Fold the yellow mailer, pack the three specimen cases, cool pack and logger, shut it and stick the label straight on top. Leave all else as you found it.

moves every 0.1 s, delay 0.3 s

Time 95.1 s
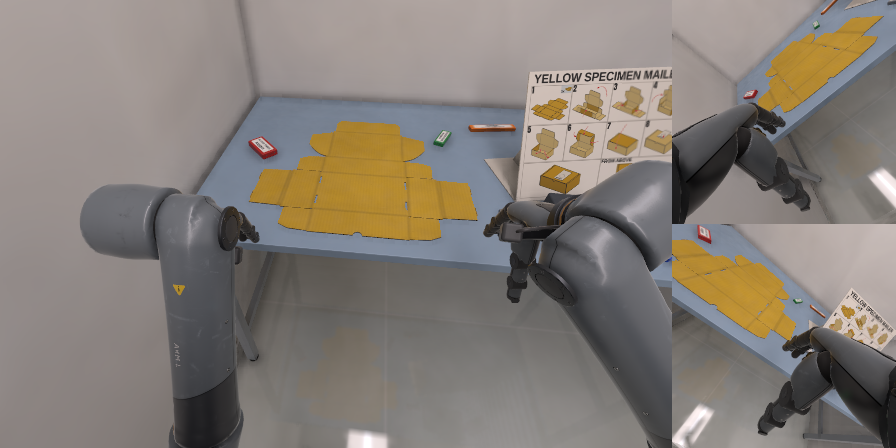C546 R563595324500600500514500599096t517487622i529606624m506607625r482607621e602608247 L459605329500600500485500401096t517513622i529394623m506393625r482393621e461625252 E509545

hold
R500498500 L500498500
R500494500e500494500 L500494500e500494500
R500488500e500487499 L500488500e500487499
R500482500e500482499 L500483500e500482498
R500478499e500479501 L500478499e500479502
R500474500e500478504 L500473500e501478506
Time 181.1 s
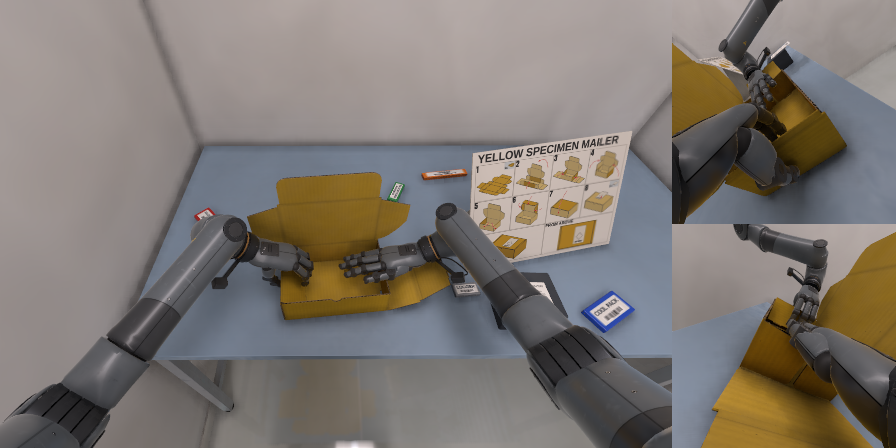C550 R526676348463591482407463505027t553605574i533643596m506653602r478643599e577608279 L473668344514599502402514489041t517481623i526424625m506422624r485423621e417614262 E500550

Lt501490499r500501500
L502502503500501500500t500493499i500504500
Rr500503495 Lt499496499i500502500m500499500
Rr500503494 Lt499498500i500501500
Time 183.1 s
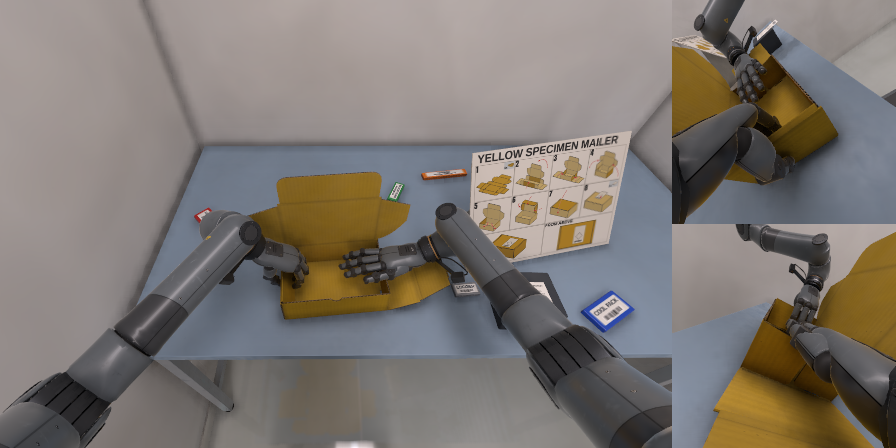C550 R526676348463591481407464506027t553605574i533643596m506653602r478645595e577608279 L470671345495600500401495489015t517466621i525435624m506434624r486433620e416613265 E500550

Rt498501500
hold
Li499515495m500507498r500503499
Rt499500500r500501500 L500504502t501490497i500508498m500503499r500501500
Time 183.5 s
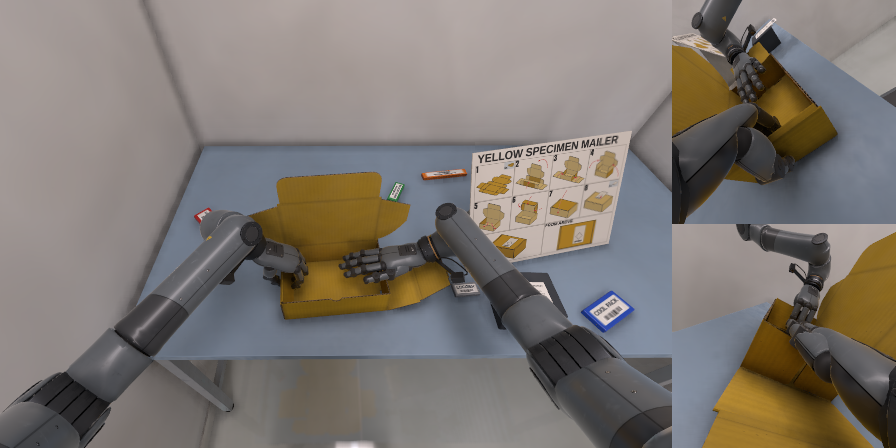C550 R526676348463591481407463506027t553605574i533643596m506653602r478643598e577608279 L470671344495600500401495489015t517466621i525435624m506434623r486434620e416613265 E500550

Rt499499500 L500502502t501500500i500500501m500501500r500499500
Rt499499501 L501501502t500501500i500499500m500499500
Rt498500501r500499501 Lt500501500i500499500m500499500r500498500
Rr501498501 L501505502500500497500t500501499i500499499m500498499r500498500
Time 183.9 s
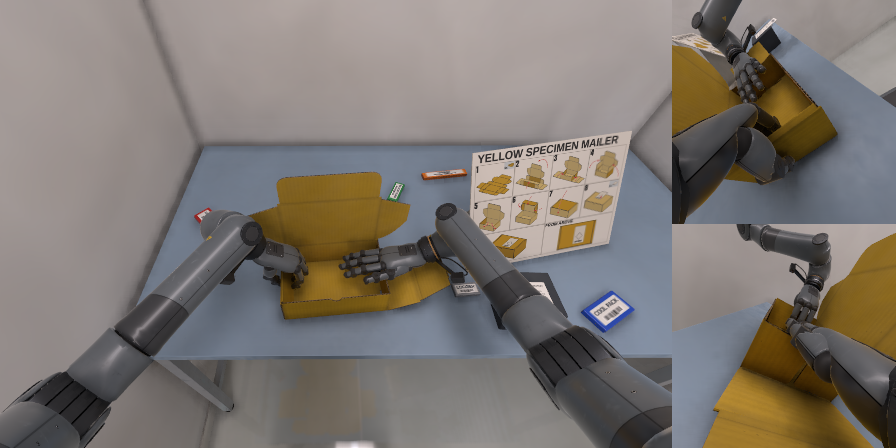C550 R526676348463591482407463506027t554605573i533643596m506653602r478644597e577608279 L470670344495600500401495489016t517467621i525434625m506433624r486434621e416613265 E500550

L502510502501501492500
Rt497501500r500501498 L502511502501501491500
Rr500501499 L502507502t500498500
Rt498501500 Lt500497500
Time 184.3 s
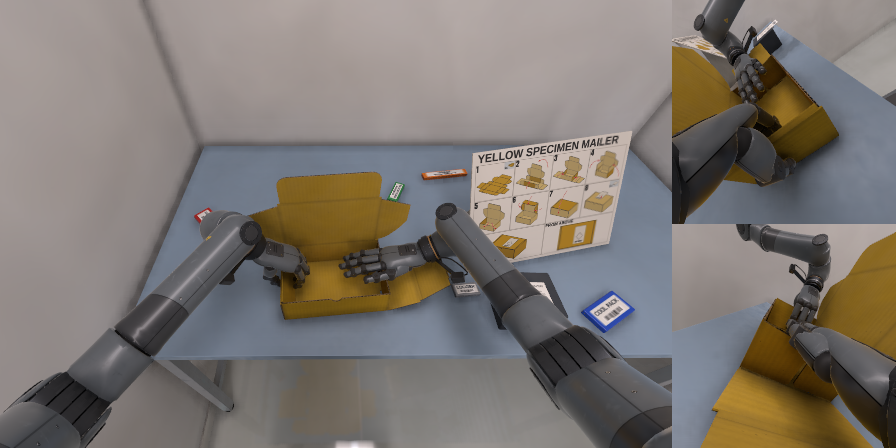C550 R526676348463591481407463506027t553604574i533643596m506653602r478642599e577608279 L471672345501600501401501490023t516470621i525432624m506431623r485431621e417613264 E500550

Lt500504502i500499500m500498501r500501500
R502510499r500501500 Lt501500501i500501500m500499501r500503500
L501502502t501497500i500502500
Rt498500501r500501499 Lr500501500
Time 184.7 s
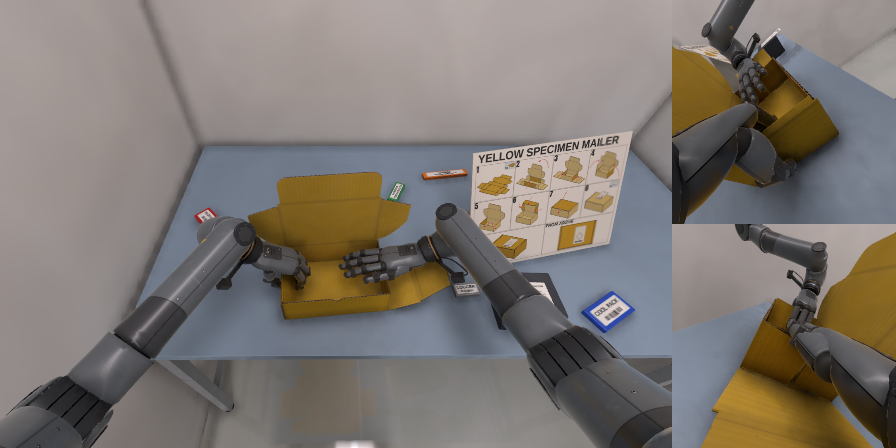C550 R526676348463591481407463506027t553605574i533643596m506653602r478644597e577608279 L471673345505600501401505490027t516474623i526431624m506430624r485431621e417614263 E500550

Lt500497500i500502500m500501500
R501510499 Lt501495501i499505501m500506501r501506501
Rt500499500 Lt502489501i499507500m500511496r501511497
Lt502489500m500511496r501509497
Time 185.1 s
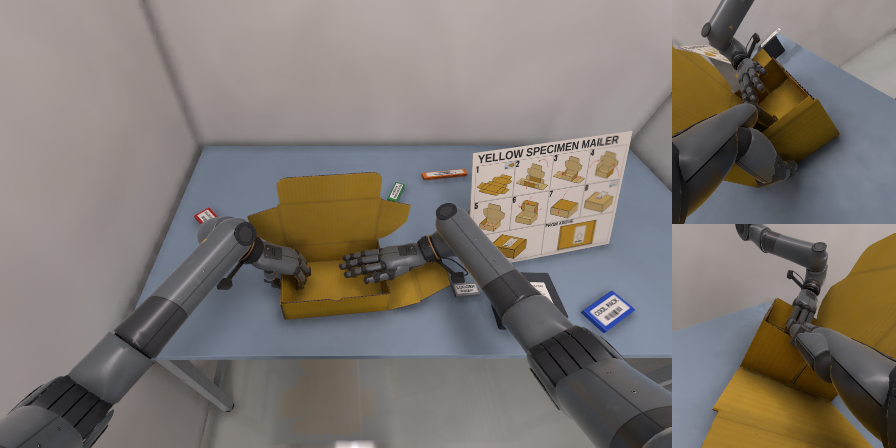C550 R526676348463591482407463505027t554604574i533643596m506653602r478644598e577608279 L472673345505600501401505490026t517473623i525432624m506430624r486433621e417614264 E500550

Rt499500500r500502497 Lt502489499i500503499m500511495
R501510498t501500500 Lm500511495r500503498
Rt502499500r500502496 Lt501489498
Rt501500500r500503495 L500502501500499499500i500502500r500501499
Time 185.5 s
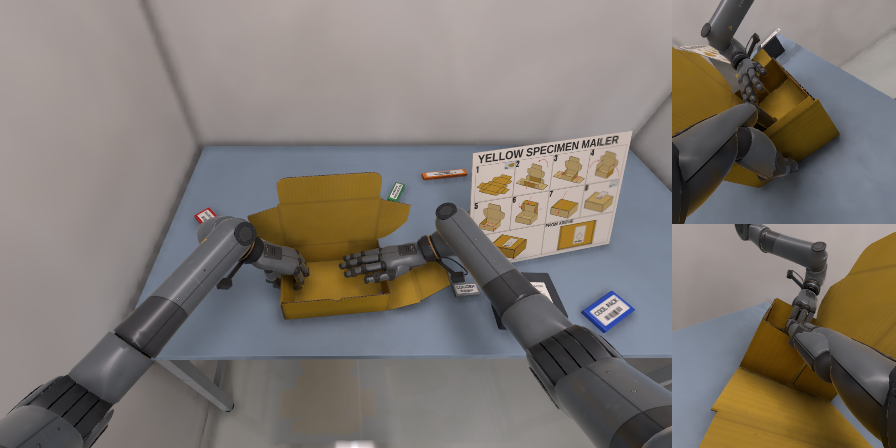C550 R526676348463591481407464506027t553604574i533643596m506653602r478643599e577608279 L472673345505600501401505490018t517472625i525437625m506439622r486439620e417614264 E500550

Rr500503495 Li500503500r500501500
Rt502499500r500503495 Lt501488497
Rt499500501r500503494
Rr500503494
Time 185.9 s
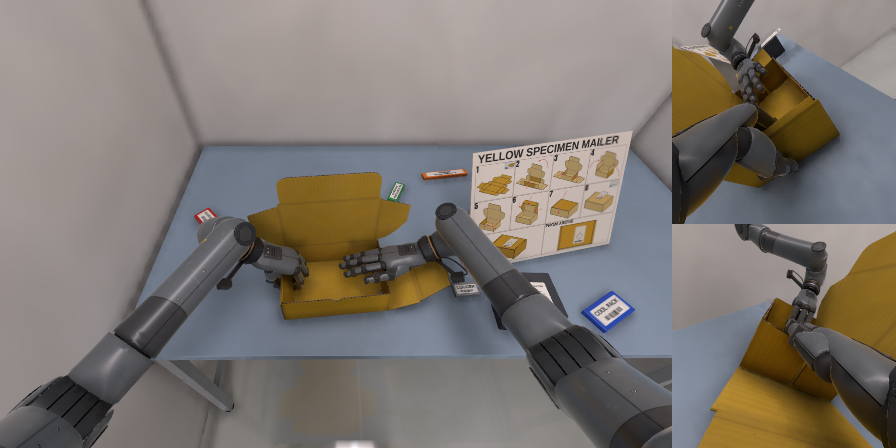C550 R526676348463591481407464506027t555604574i533643596m506653602r478643599e577608279 L471673345505600501401505490017t517472625i525438625m506439622r486438619e417614263 E500550

Rt500500501r500504493
Rt499500500r500504492
Rt498500500r500505491 L500502502500500499500
Rr500504491 L499501501500500493500
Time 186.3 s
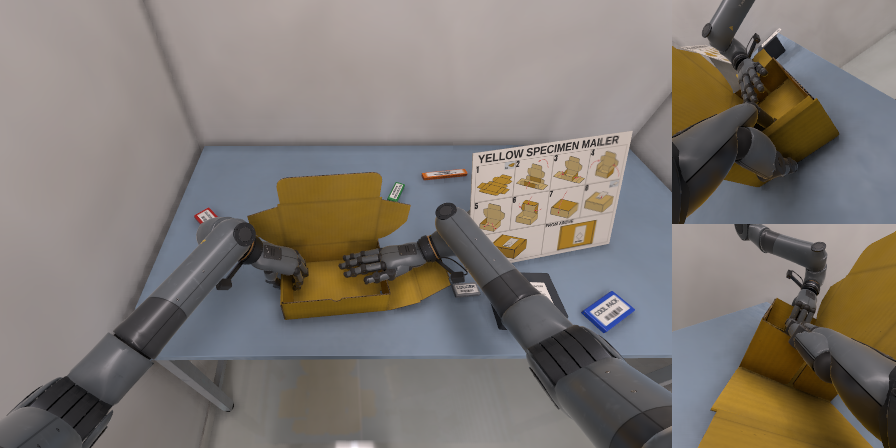C550 R526676348463591481407463506028t555604574i533643596m506653602r478645596e577608279 L471673345505600501401505490016t517472625i525438625m506439622r486439619e417614263 E500550

Rr500502494 L497500501501500487500
Rt501500501r500500498 L496500501501500484500
Rt502499501r501499501 L495500501501500485500
Rt500500501r501498503 L497500502501499490500
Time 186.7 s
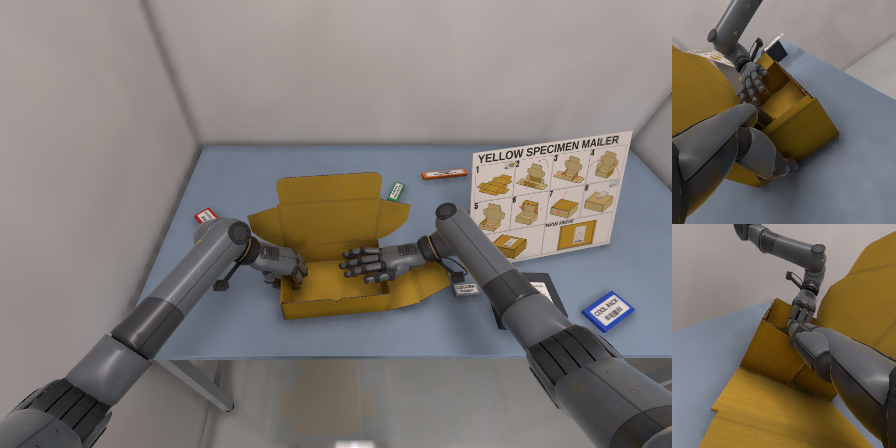C550 R526676348463591481407464506027t553604574i533643596m506653602r477650587e577608279 L471673344515599502402515490016t517472625i525438625m506439622r486438620e417614262 E500550

Rt498500500r501498504
Rr501498504
Rr501498504
Rr501498504
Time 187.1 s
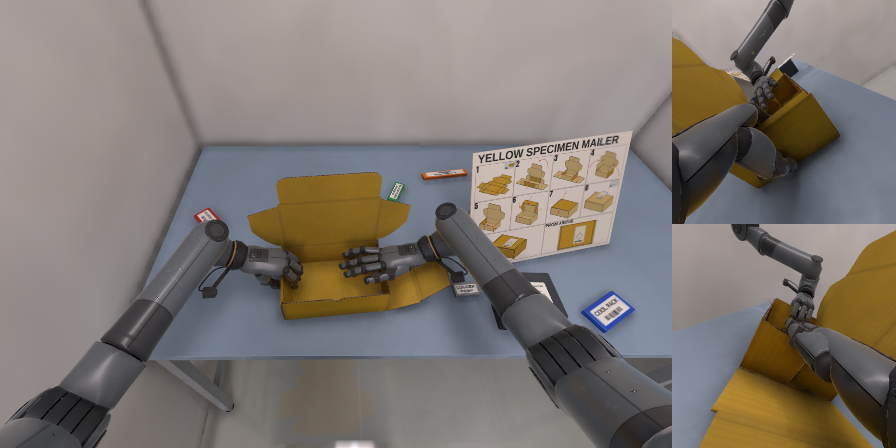C550 R526676348463591481407464506028t555604574i533643596m506653602r478648589e577608279 L471673344529596503405530490016t517471625i525438625m506439622r486438620e417615261 E500550

Rt502499500r501498504
Rt502500500
Rt503499500r501499503
Rt501500501r501499503
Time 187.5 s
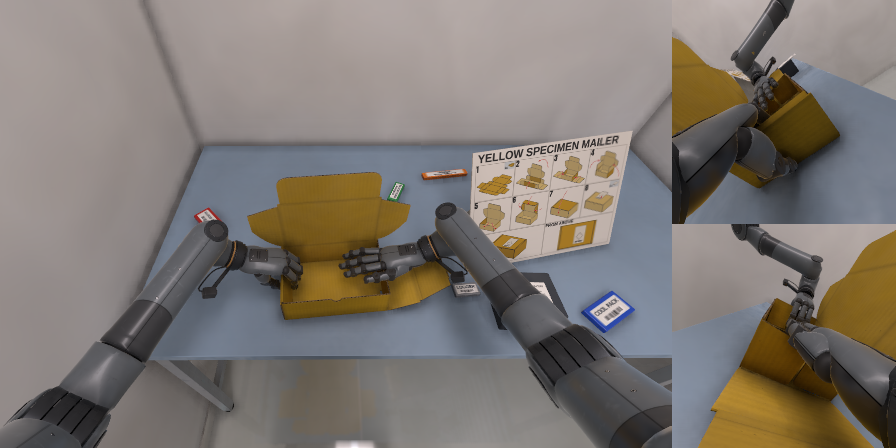C550 R526676348463591481407464506028t554604573i533643596m506653602r478645594e577608279 L470673344529596503405529490016t517471625i525438625m506439622r486438620e417615261 E500550

hold
Rt499500501r501498503
Rt497500500r501500501
Rt495501500
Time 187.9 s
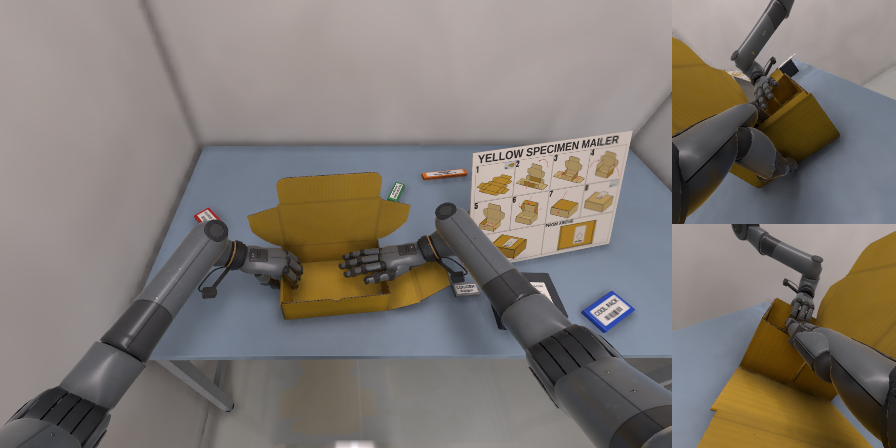C550 R526676348463591481407463506028t556604574i533643596m506653602r478645597e577608279 L470673345529596503405529490016t517471625i525438625m506439622r486438620e417615261 E500550

hold
Rt499501501
Rt499500501
Rt497501501 L498501501500500499500
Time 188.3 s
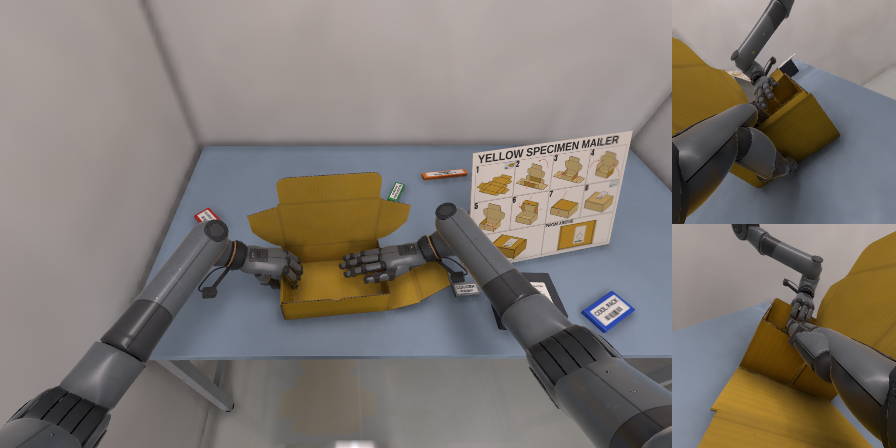C550 R526676348463591481407464506027t553604574i533643596m506653602r478643599e577608279 L470673345529596503405529490016t517471625i525438625m506439622r486438620e417615261 E500550

Rt498500500 L497501501500500498500
Rr500501498 L495501501500500496500
Rt499500500 L494501501500499496500
Rt497501500r500501497 L495501501500499497500
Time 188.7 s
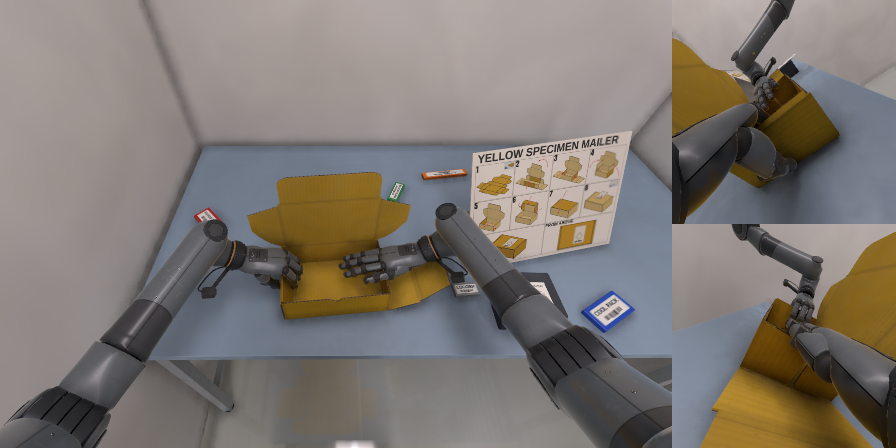C550 R526676348463591481407463506027t554604574i533643596m506653602r478643599e577608279 L470673345530595503405530491015t517470625i525438625m506439622r486438620e417615261 E500550

Rr500502496 Lt501492498
Rr500503495
Rr500503495
Rr500503494
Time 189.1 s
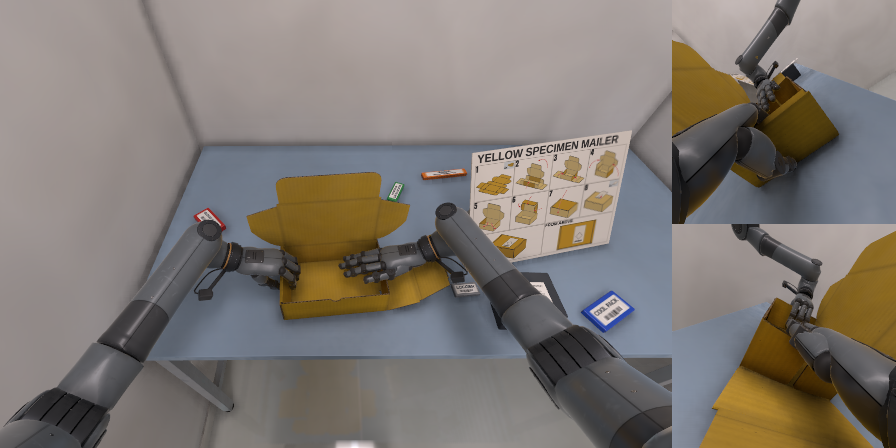C550 R526676348463591481407463505027t553605574i533643596m506653602r478642600e577608279 L469673344534594504406534491015t517469624i525438625m506438622r486437620e417615260 E500550

Rr500504492
Rr500504492
Rr500502494
Rt498500501r500501497
hold
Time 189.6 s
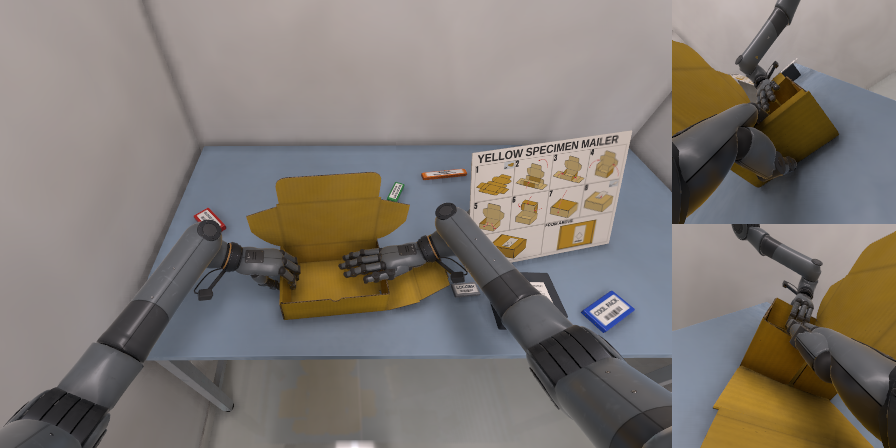C550 R526676348463591481407463506027t553605574i533643596m506653602r478645594e577608279 L469673344534594504406534491015t517469624i525438625m506438622r486437620e417615260 E500550

Rr501500500
Rr501500502 Lt502485497
Lt504476493
Rr501499503
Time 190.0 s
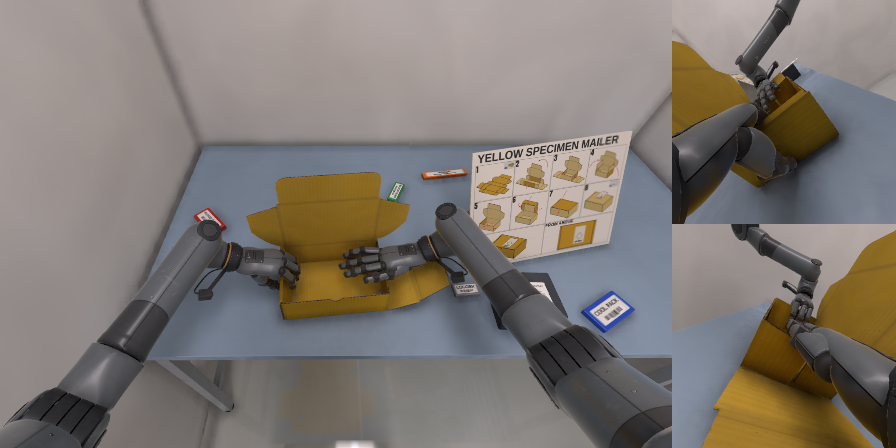C550 R526676348463591481407463506027t552605574i533643596m506653602r478647590e577608279 L469673344534594504406534491015t517469624i525438625m506438622r486437620e417615260 E500550

Rr501499503 L497500502t504478492
Rr501499503 Lt504480493i500504499
Rr501499502 Lm500512494
Rr501499502
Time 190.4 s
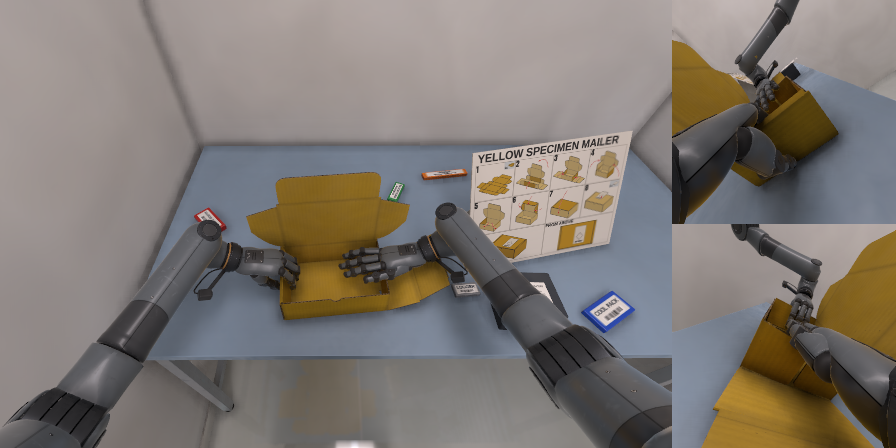C550 R526676348463591481407464506027t552605574i533643596m506653602r478646593e577608279 L469673344533594503406533491013t517467624i525437625m506437623r486436620e417615260 E500550

Rt498501500r501499502
Rr501499502
Rr501498503
Rt499500500r501498503
Rt500499500
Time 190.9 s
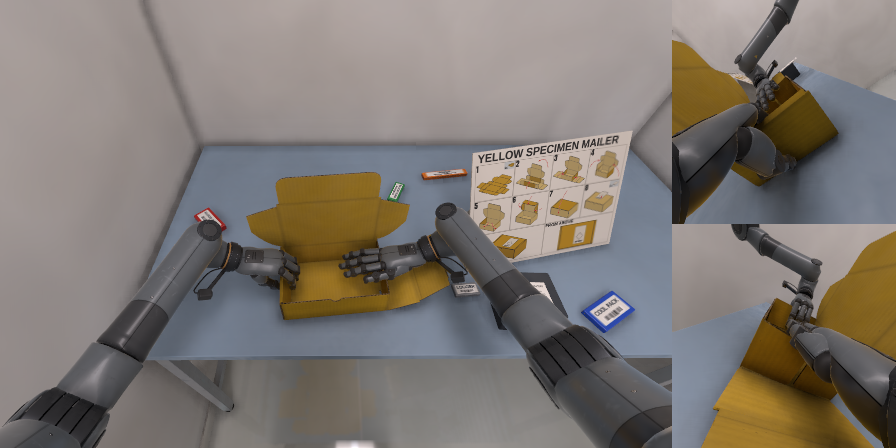C550 R526676348463591481407463506027t553605574i533643596m506653602r478645596e577608279 L469673344533594504406533491013t517467624i525437625m506437623r486436620e416615260 E500550

hold
Rt501499500r501499501
Rt501500500r501498501 L498500501500499497500
Rr501499501 L496499501501499493500
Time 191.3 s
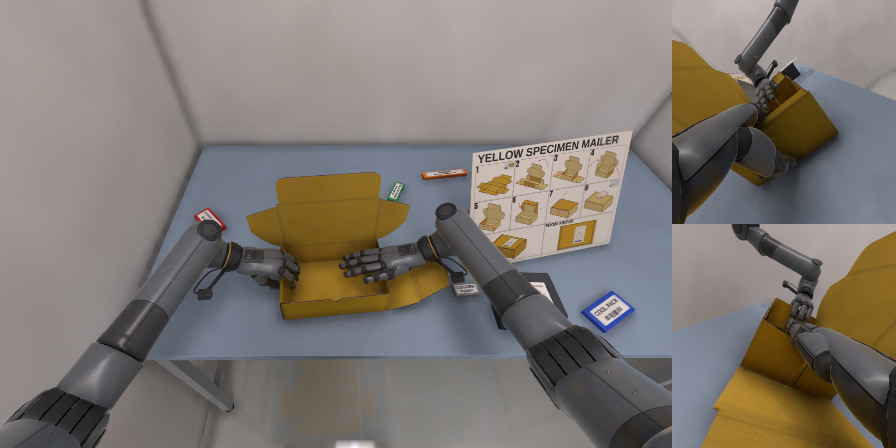C550 R526676348463591481407463506027t553605574i533643596m506653602r478643599e577608279 L469673344533594504406533491013t517467624i525437625m506437623r486436620e416615260 E500550

Rt502499500r500501498 L495499501501500490500
Rt500500501r500502498 L494499501501500488500
Rt499500501r500502498 L494499501501499488500i500503499
Rt500500501r501501499 L495500501500499490500m500510495r500502499
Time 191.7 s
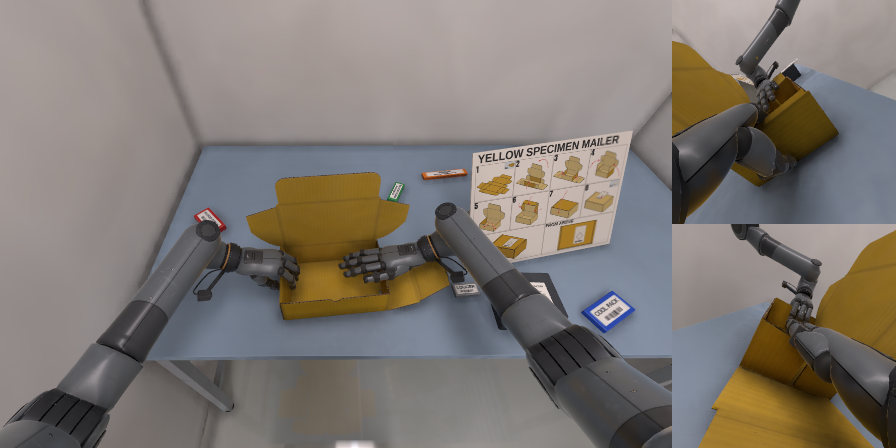C550 R526676348463591481407464506027t553605573i533643596m506653602r478642599e577608279 L469673344537593504408537491015t517468625i525436625m506438623r486436620e417615260 E500550

Rr501501500 L495501500500500493500t504476492m500509495
Rr501500500 Lt504475492i499507499r500501500
Rr501500500
Rt497500500r501499500
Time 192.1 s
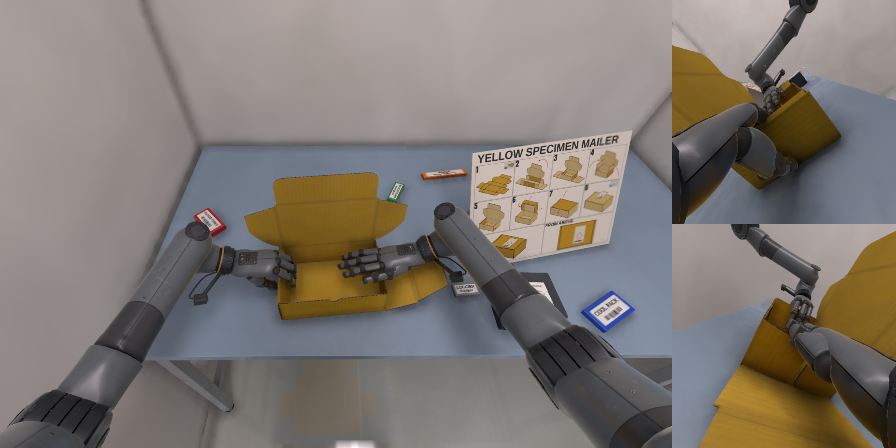C550 R525676348464591481407464505027t554604574i533643596m506653602r478645596e577608279 L468672344544590505411545491019t517471625i525432625m506439622r486437620e417615260 E500550

Rr501500500
Rt497501500r501500500 L496501501500500497500t503484496i500505500m500506497r500501500
R503512497498501500500r501499501 L498501501499500506500t501496499i500501500m500501499r500501500
R503514497497501500500r501499501 L500501501498500514500t500501500i500499500m500499500r500499500
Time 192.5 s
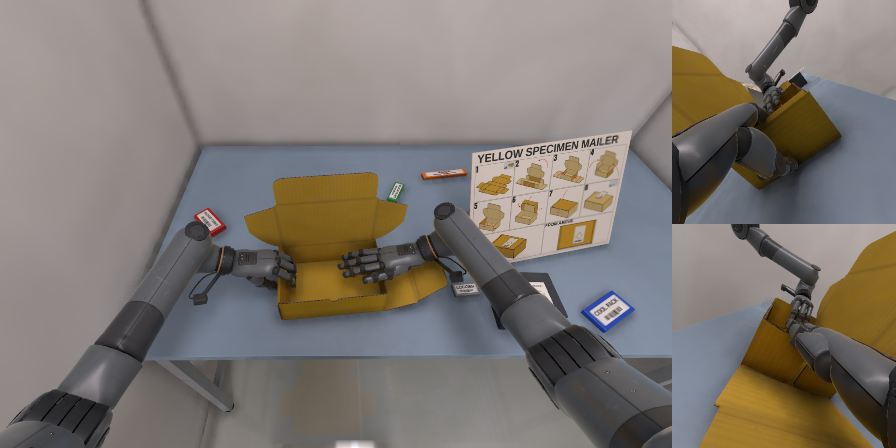C550 R525676348464591481407464505027t552605574i533643596m506653602r478645596e577608279 L468672344544590505411544491019t517470625i525432625m506438622r486436621e417615260 E500550

Rr501499501 L503502501498500518500t500503500i500497500m500499500r500498500
Rt498500501r501500501 L505504502497500521500t500504501i500496500r500498500
Rr501500501 L507505502497500522500t500503500i500498500m500500499
Rr501499501 L506503503498500519500t500502500i500501500
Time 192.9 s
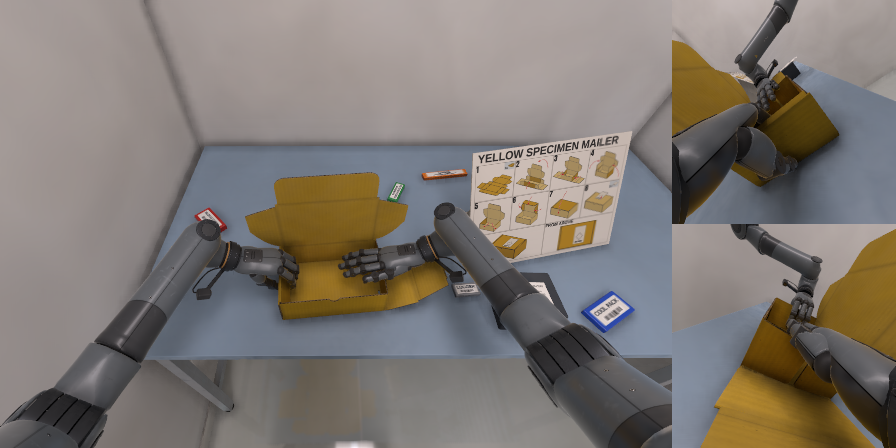C550 R526676348464591481407464506027t553605574i533643596m506653602r478644597e577608280 L469672345525597504404525490021t518470625i525432625m506435623r486434621e416614261 E500550

R504514497r501499501 L503502502499500511500i500503500r500501500
Rr501500501 Lm500501500r500502500
Rr501500500
Rr501499501
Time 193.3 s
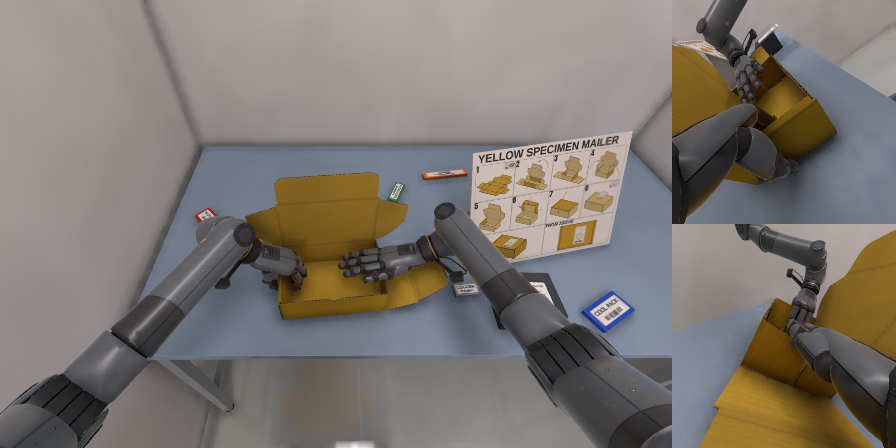C550 R526676348463591481407464506027t553605574i533643596m506653602r478644597e577608280 L469673345499600500401499490024t518474625i525431625m506435622r486434621e416613264 E500550

Rr501500500 Lt499492499i499507499m500496502
Rr501500500 Lt499490499i499508499
Rr501500500 L499502502i500505499
Rr501500501 L498502502t501492498i500505499m500501500r500501500
Rr501500500 L498501502t502483493i499511496m500505498r500503499
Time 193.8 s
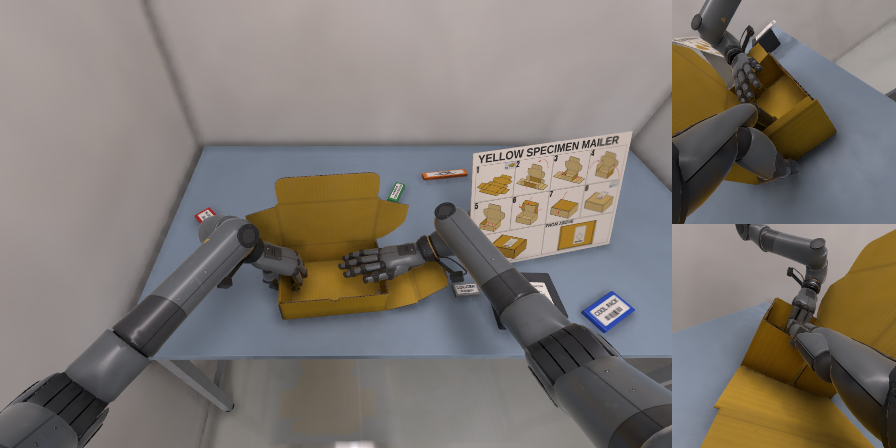C550 R526676348464591480407464506027t553605574i533643596m506653602r478644597e577608280 L470673344499600500401499490020t517470624i525435625m506433624r486435621e416613264 E500550

Rr501499501 L498501502500500498500t503474489i499518494m500508498r500504499
Rr501499501 L497501502500500495500t503475489i499518493m500507498r500505499
R502514498r501500500 L497501502500500493500i499518493r500505499
Rt498501500r501500500 L497501502500500492500m500504499
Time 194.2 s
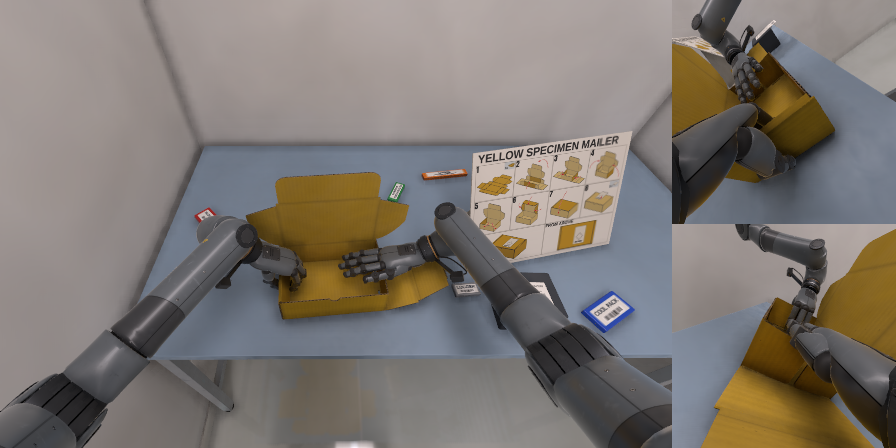C550 R526676348464591480407464506027t553605574i533643596m506653602r478644597e577608280 L468673344499600501401499490012t517464623i525437625m506434623r486436621e415613264 E500550

Rr501500500 L497501502500500491500t503480491r500505498
Rt498500500r501500500 L497500502501500491500i499518493r500506498
Rt500499500r501500500 L497500502501500491500
Rt501499500r501500500 L497501502500500492500t503482493m500505498
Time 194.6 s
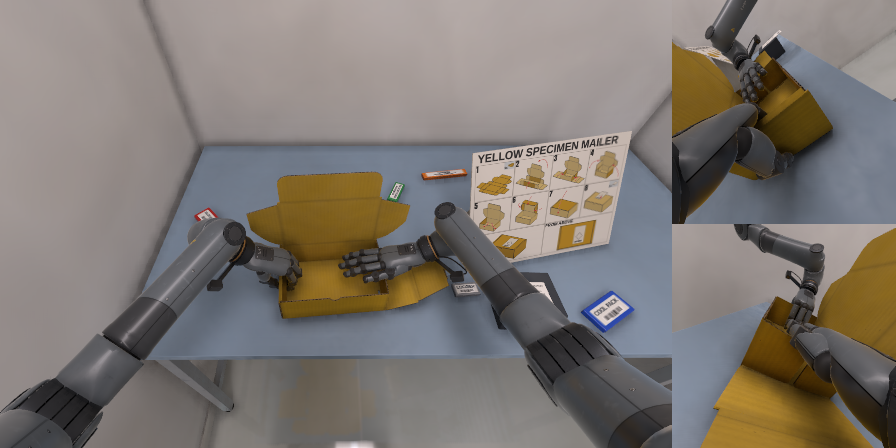C550 R526676348463591481407464506027t553605574i533643596m506653602r478644597e577608280 L467673344510599501401510490006t517460621i525438624m506437623r486437621e414613262 E500550

Rt500500501r501500501
Rt499501500r501500501 Lt504481492i499516494m500504498
Rr501499501 Li499517493
Rt499500500r501499501
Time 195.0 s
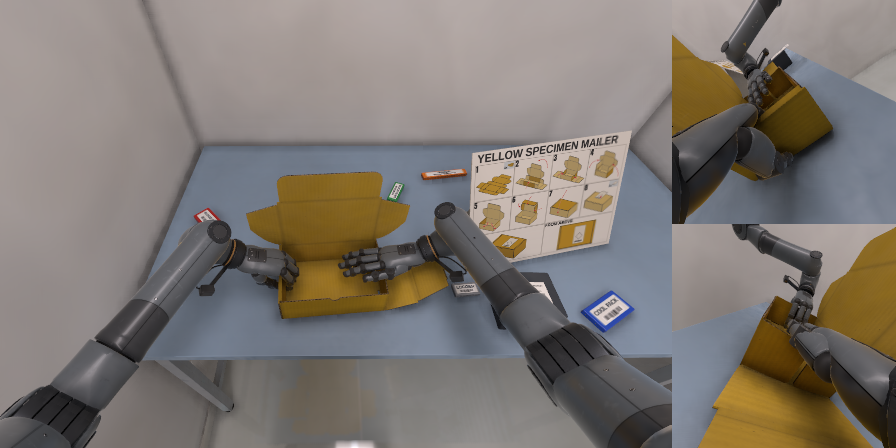C550 R526676348463591481407464506027t552605574i533643596m506653602r478645596e576608280 L467673344521598502403521490006t516460622i525439624m506437623r486437621e414614261 E500550

Rt500499501r501500500 L497499502
Rt502499501r501500500
Rr501500500 L498500502500500499500
Rr501500500 L501501502500500505500
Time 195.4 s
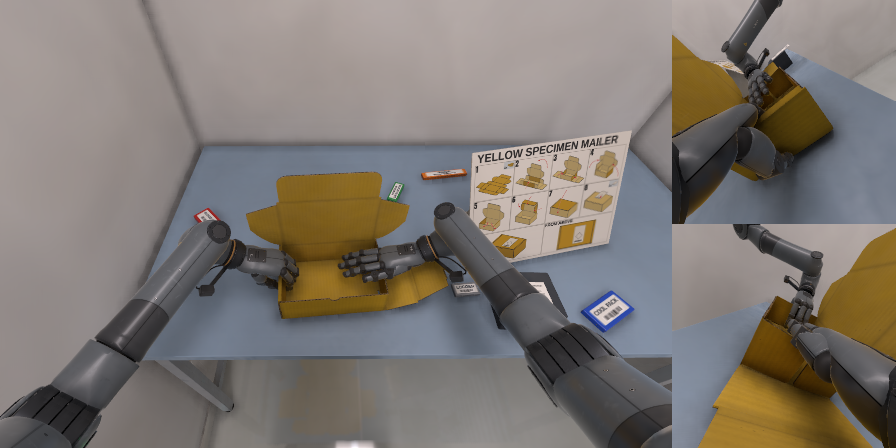C550 R526676348463591481407464506026t552605574i533643596m506653602r478645597e576608280 L467673344520598502403520490006t517460622i525439624m506437623r486437621e414613261 E500550

Rt499500500r501499500 L504502502499500511500
Rt500499500r501499501 L507503502498500515500t504482493m500505498
Rr501499501 L507503502498500516500
R503514496t499500501r501499501 L507503503498500514500
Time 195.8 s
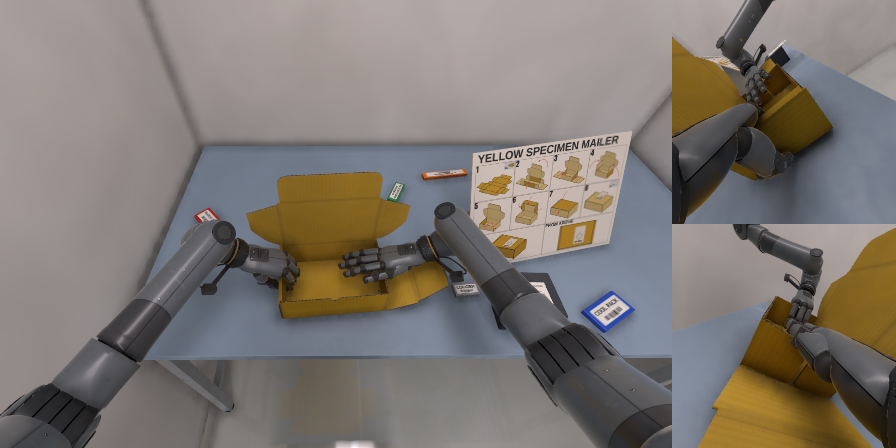C550 R526676348463591481407464506027t554605574i533643596m506653602r478644597e577608280 L468674344510599502401510490005t517460621i525439624m506438623r486438621e415613262 E500550

R504514496r501500501 L506503503499500511500
Rt499500501r501500501 Lt504478491i499514495m500501499
Rr501500500 L503501502500500502500
R504514497t499500500r501499501 L503502502
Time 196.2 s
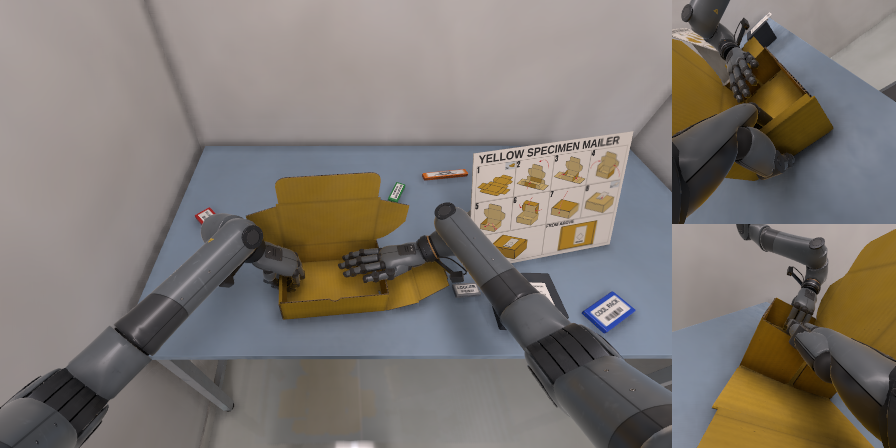C550 R526676348463591481407464506027t552605574i533643596m506653602r478644597e577608280 L469674344489599499401489490006t517463623i525442623m506440622r486441620e416612266 E500550

Rr501500500 L503502502
Rr501500499 L502500502500500497500t503484494i499508497r500501500
Rr501500499 L500494501501500487500t501496499i500502499r500501500
Rr501500499 L498489501502501479500t500501500i500499500m500499500r500499500
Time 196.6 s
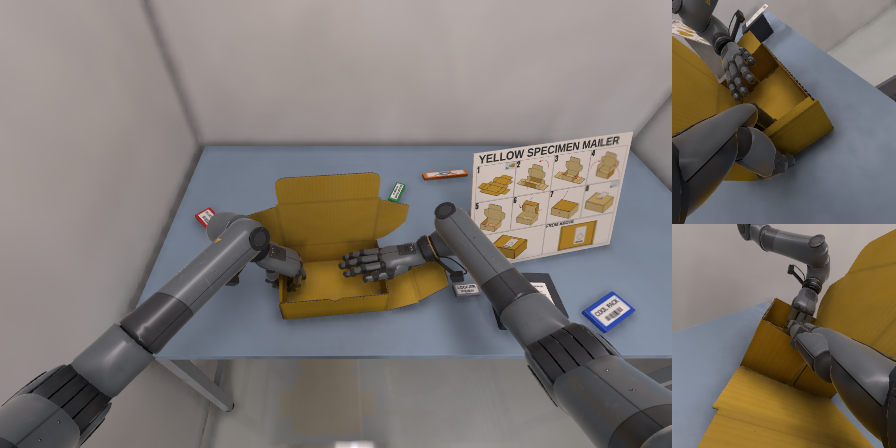C550 R526676348464591480407464506026t551605574i533643596m506653602r478644598e577608280 L469674344488599499401488490006t517464623i524442623m506440622r486441620e417612267 E500550

Rr501500500 L497490502502500475500t500501500i500499500m500498500r500498500
Rr501501499 L495493502502500474500t500501500i500499500m500497500r500498500
R500514497498500500500r501501499 L494495501502500474500t500501499i500498499m500497500r500498500
Rr501501500 L494495501502499474500t500501499i500498499m500497500r500498499
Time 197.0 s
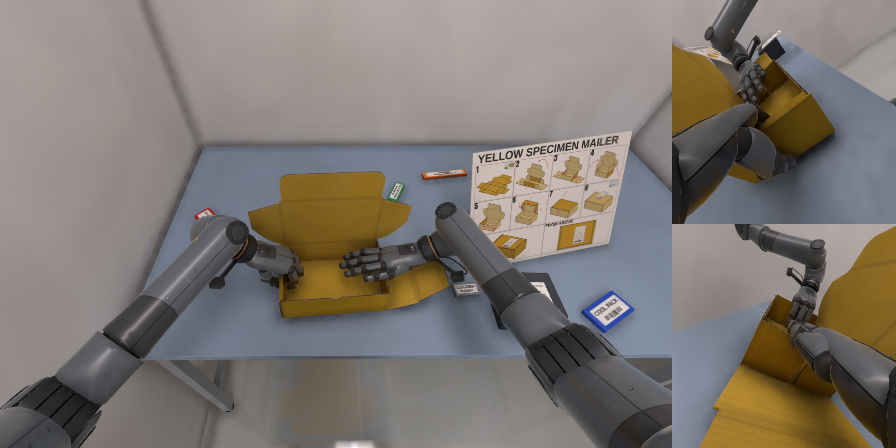C550 R527676348463591480407464507026t551605574i533643596m506653602r478644596e577608280 L468670344520598502403520490012t517467624i525439624m506438622r486438620e414613262 E500550

Rr501501500 L494496501503499474500t501500499r500498499
Rr501499502 L495497502502500477500
Rr501498503 L498499502501500486500
Rr501498502 Lt500502500i500498501m500496502r500498500
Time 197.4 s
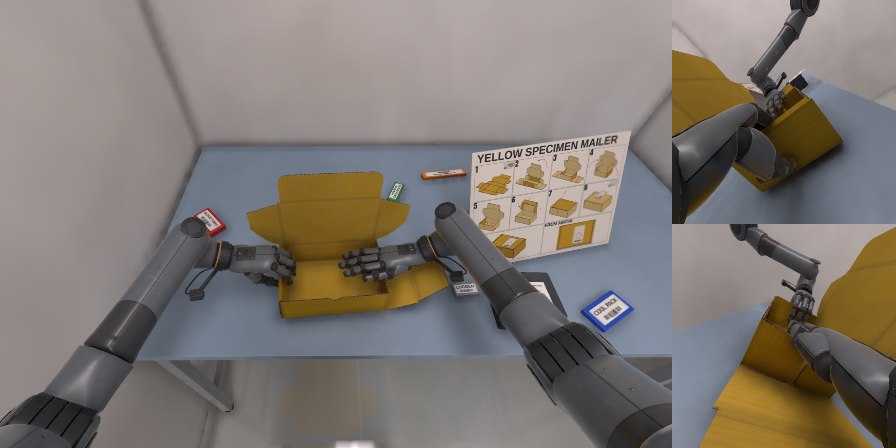C550 R526676348463591481407464506026t551605574i533643596m506653602r478646595e577608280 L468667344555583507417555491018t517469623i525435624m506434622r486434620e416615259 E500550

R503514496r501498502 Lt500496499
Rr501499501 Lt500492499i500502500m500499501
Rr501500500 Lt501489498i500506499m500502500
Rr501500500 L500502502499500504500t501492499i500506499m500502500
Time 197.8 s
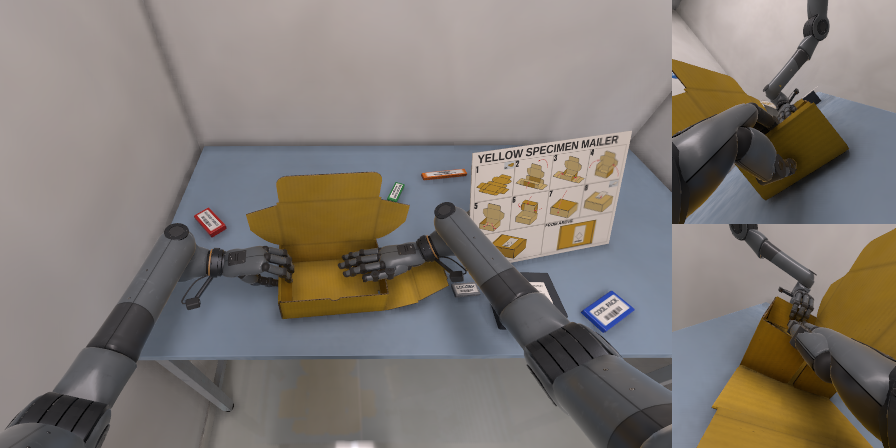C550 R526676348463591481407464506026t551605574i533643596m506653602r478643598e577608280 L468666344562578508422562492023t517470623i525432625m506430624r485430621e418615260 E500550

Rr501500500 L502505503498500515500t501495499i500504499m500501500r500501500
Rr501500500 L505509503497500525500t500497499i500502499
R504514497r501500500 L508511503497500529500t500499500
Rr501500500 L510512503497500530500t500501500i500501500
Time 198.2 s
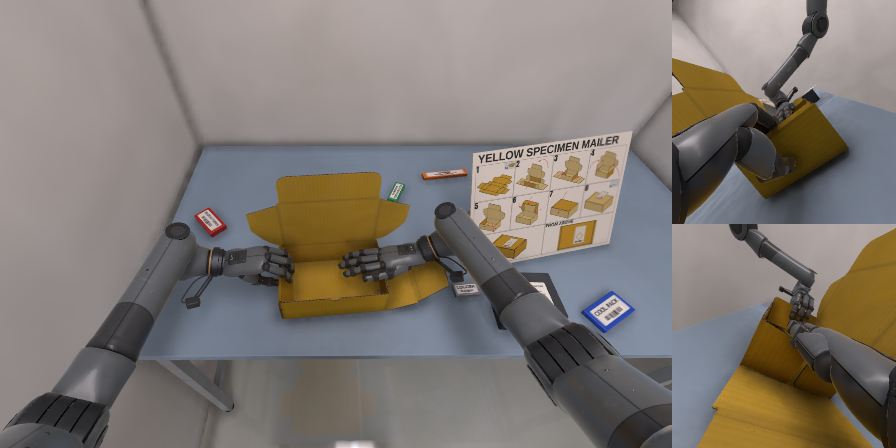C550 R526676348463591481407464506026t551605574i533643596m506653602r478644598e577608280 L468667344553584506416554491018t517467623i525434624m506432624r485431621e416615260 E500550

Rr501501500 L510512503497500530500
Rr501501500 L508511503497500526500t500501500
Rr501500500 L505507503498500515500i500501500
Rr501498502
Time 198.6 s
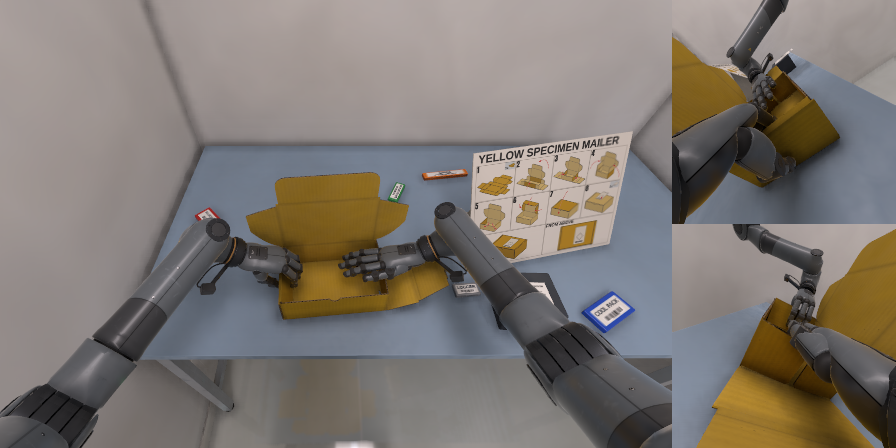C550 R526676348463591481407464506026t551605574i533643596m506653602r478644597e577608280 L470672344512599502401512490020t517469623i525433624m506432624r485431621e414612263 E500550

Rr501496504 L501502502500500501500
Rr501501497
Rr500504495 Lm500499500
Rr500505493 Lt500495499i500502499m500501500
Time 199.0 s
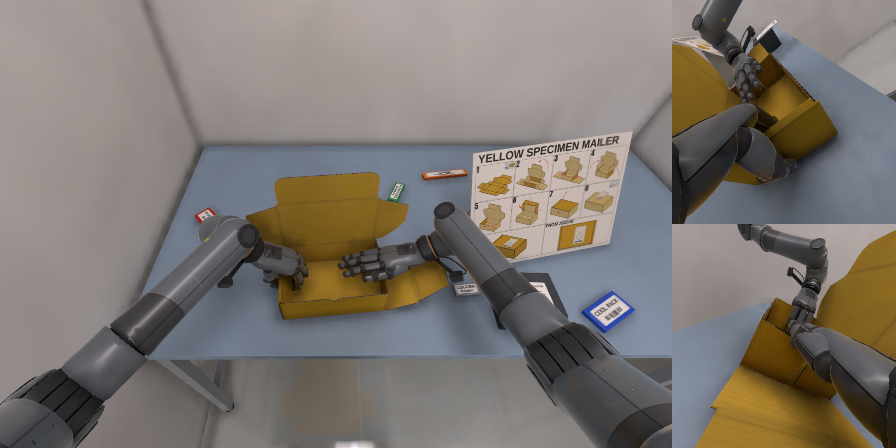C550 R526676348464591481407464505026t551605574i533643596m506653602r479640602e577608280 L470673345499600500401499489022t517471623i525433625m506432624r485431621e415612265 E500550

Rr500504494 L500502502t501486496i499507498m500503499r500501500
Rr501503494 L498502501t502476492i499512496m500506498r500502500
Rr501502495 L498502501t503473490i499514496m500507498r500503499
Rr501502495 L499502502i499513496r500503499
